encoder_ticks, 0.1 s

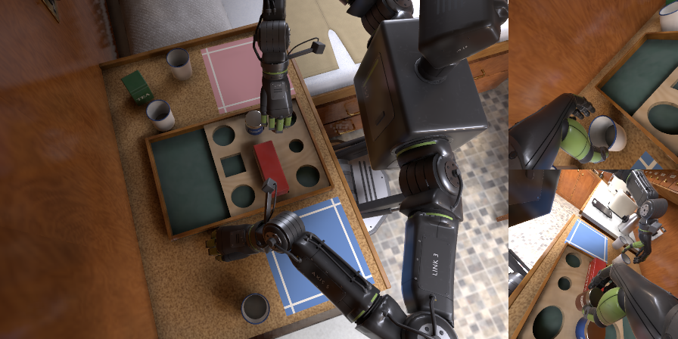R joints 110 40 -99 125 112 -50 -11, 320 -22 135, -1 -2 -100, -1 100 -2, 31, tips 16 24 124, 21 68 125, 4 72 126, -13 64 122, -28 65 109. L joints 122 69 -123 122 67 -59 59, 467 284 102, 1 -1 -100, -100 2 -1, 68, tips 15 -5 125, 21 -88 126, 4 -88 125, -12 -89 122, -27 -87 110. Torso joints 373. Base. Camera 428 395 969, -3 -32 -95, -100 9 0
3298,2507,921,3469,3318,1483,1925,31,16,24,124,21,68,125,4,72,126,-13,64,122,-28,65,109,3441,2831,654,3437,2808,1371,2721,68,15,-5,125,21,-88,126,4,-88,125,-12,-89,122,-27,-87,110,373,0,0,2048

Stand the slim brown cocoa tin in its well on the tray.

3285,2452,898,3517,3264,1538,1966,17,17,42,119,21,59,123,4,63,123,-13,63,122,-28,66,109,3440,2831,653,3437,2807,1372,2722,68,15,-5,125,21,-89,126,4,-89,125,-12,-89,122,-28,-91,108,374,0,0,2048
